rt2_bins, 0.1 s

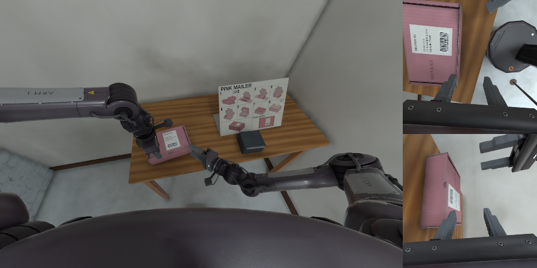R 421 43 152, 57 82 -10, 10 6 99, 50. L 400 189 193, 3 -5 -100, -94 -34 -1, 50. Base. Head 0 55. Camera 126 1 711, 57 0 -82, 0 -100 0

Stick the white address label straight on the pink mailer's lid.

0 128 128 128 128 128 128 139 128 128 128 128 128 128 138 128 128 128 128 128
